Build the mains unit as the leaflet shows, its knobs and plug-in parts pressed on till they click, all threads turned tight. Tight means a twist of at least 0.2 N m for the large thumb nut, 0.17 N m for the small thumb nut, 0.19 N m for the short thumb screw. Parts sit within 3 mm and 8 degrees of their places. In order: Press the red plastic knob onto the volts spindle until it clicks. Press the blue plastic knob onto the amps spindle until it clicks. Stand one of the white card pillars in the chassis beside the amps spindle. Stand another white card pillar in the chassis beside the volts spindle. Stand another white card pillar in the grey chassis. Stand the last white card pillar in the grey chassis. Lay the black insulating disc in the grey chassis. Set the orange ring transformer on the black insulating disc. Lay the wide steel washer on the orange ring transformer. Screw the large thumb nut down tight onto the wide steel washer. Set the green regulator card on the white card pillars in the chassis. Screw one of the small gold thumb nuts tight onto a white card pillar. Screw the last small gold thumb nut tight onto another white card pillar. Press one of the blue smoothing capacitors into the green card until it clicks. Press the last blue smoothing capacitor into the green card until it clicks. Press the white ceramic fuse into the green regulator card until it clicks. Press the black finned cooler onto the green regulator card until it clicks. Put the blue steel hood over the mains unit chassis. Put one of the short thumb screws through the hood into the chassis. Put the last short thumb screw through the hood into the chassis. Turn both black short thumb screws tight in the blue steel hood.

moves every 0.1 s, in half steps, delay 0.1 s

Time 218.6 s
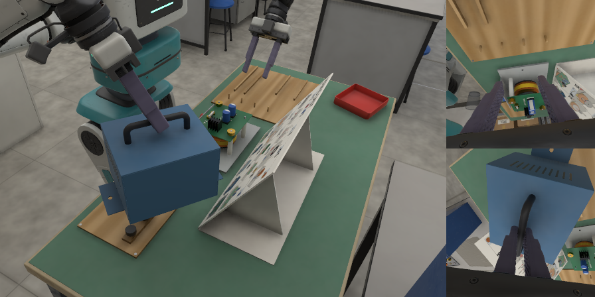C541 R478598377547588497455526585011e382577386 L534644508469577444588500452060e527587617

R540494616500476500500
R541496615500476500500
R541496615501478498500
R541496615501478498500
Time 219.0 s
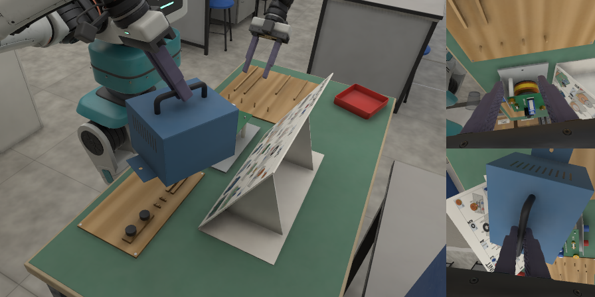C541 R487598402546588506441526576011e388571385 L534644508469577444588500452060e527587617

R541496615500476500500e553452498
R541496615500476500500
R541496615501478498500
R539496614503478499500
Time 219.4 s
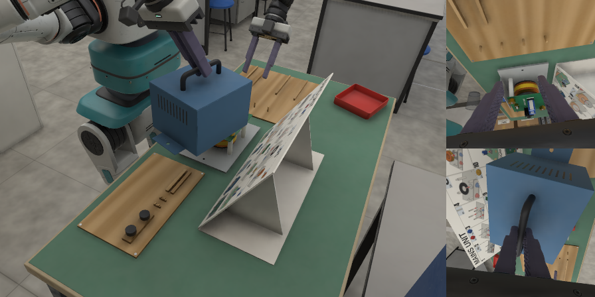C541 R496598426545588514429526565011e400561384 L534644508469577444588500452060e527587617

R539496614503476499500
R542494613501476498500e585452525
R538504602501480498500e577458528
R529522581501484498500e564476522
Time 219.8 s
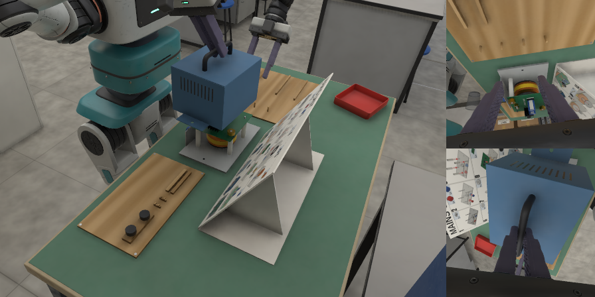C541 R506598453541588522418526551011e422550389 L534644508469577444588500452060e527587617

R517542553501490498500e546498510
R508554523e526512500
R502562505502498501500e513518495
R500562500
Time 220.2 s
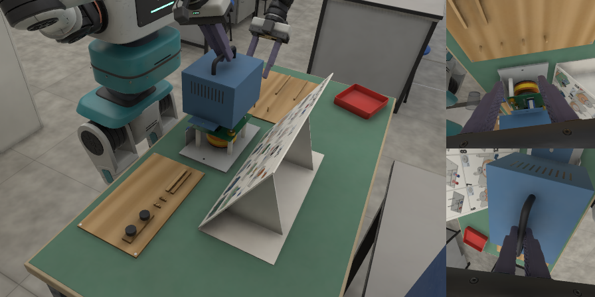C541 R508610460541588524415526547011e428551389 L534644508469577443588500452060e527587617

R500558500
R500550500
R498534499
R498514499
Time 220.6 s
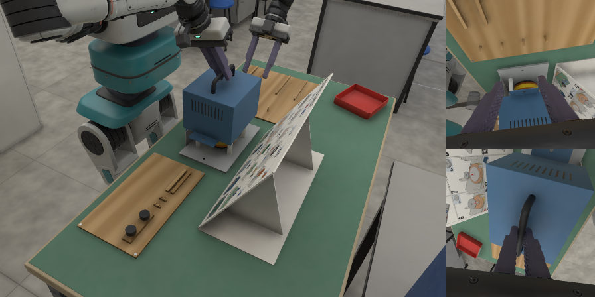C541 R508621460540588525415526547011e430555388 L534644508469577443588500452060e527587617

hold
R499496502
hold
R502496501
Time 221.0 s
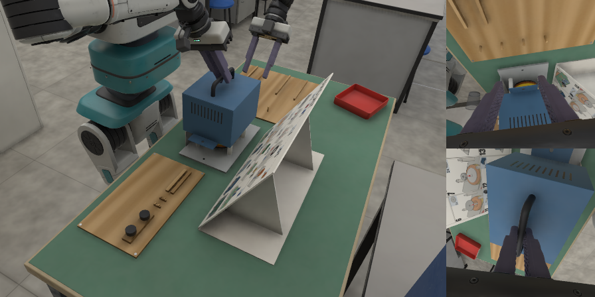C541 R508622460540588525415526547011e431555388 L534644508469577443588500452060e527587617

R505498498
R505500498
R503502499
R500504500
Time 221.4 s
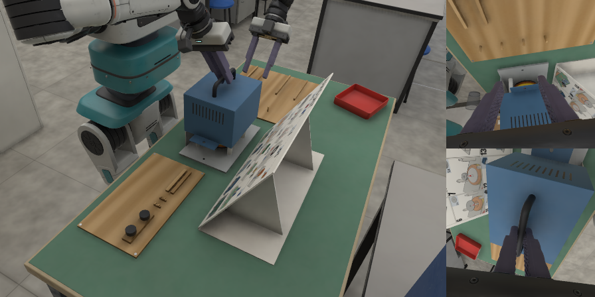C541 R509623460540588525415526546011e431556388 L534644508469577443588500452060e527587617

R498506499
R498508499
R500510500
R500508500
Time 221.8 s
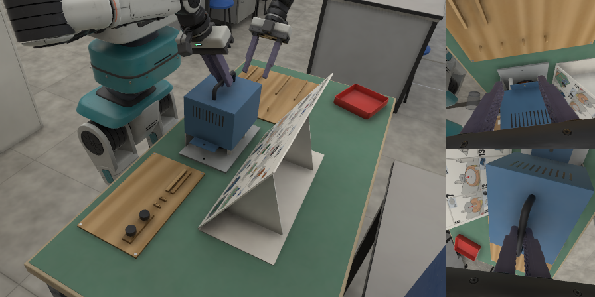C541 R509625459540588525415526547011e431557388 L534644508469577443588500452060e527587617

hold
hold
hold
hold
R499528502e504506500
